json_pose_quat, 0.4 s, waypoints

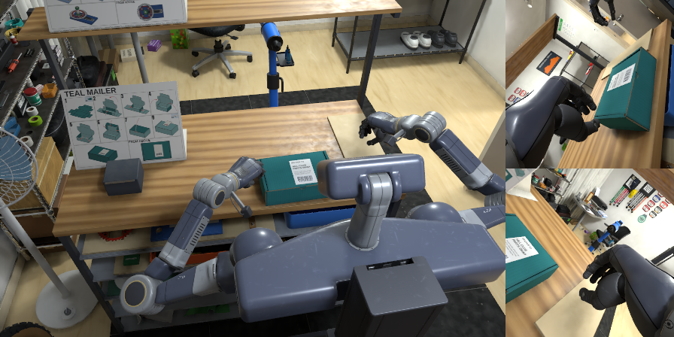R 506 -222 1082, 31 15 -94, 85 40 34, 16, tips 15 31 124, 21 62 126, 4 62 126, -13 63 121, -27 65 109. L 442 159 1029, 51 -23 -83, -44 76 -48, 15, tips 15 -32 124, 21 -62 125, 4 -62 125, -13 -63 122, -27 -65 109. Base. Camera -402 283 1926, 70 -10 -71, -16 -99 -2
{"right": {"position": [0.506, -0.222, 1.082], "rotation": [0.093, 0.528, 0.832, 0.147], "gripper": 0.016, "thumb": [0.015, 0.031, 0.124], "index": [0.021, 0.062, 0.126], "middle": [0.004, 0.062, 0.126], "ring": [-0.013, 0.063, 0.121], "little": [-0.027, 0.065, 0.109]}, "left": {"position": [0.442, 0.159, 1.029], "rotation": [0.219, -0.287, 0.912, -0.196], "gripper": 0.015, "thumb": [0.015, -0.032, 0.124], "index": [0.021, -0.062, 0.125], "middle": [0.004, -0.062, 0.125], "ring": [-0.013, -0.063, 0.122], "little": [-0.027, -0.065, 0.109]}, "base": [0.000, 0.000, 0.000]}

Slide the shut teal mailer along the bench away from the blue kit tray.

{"right": {"position": [0.502, -0.219, 1.078], "rotation": [0.093, 0.520, 0.836, 0.151]}, "left": {"position": [0.397, 0.162, 0.959], "rotation": [0.092, -0.371, 0.897, -0.222]}}
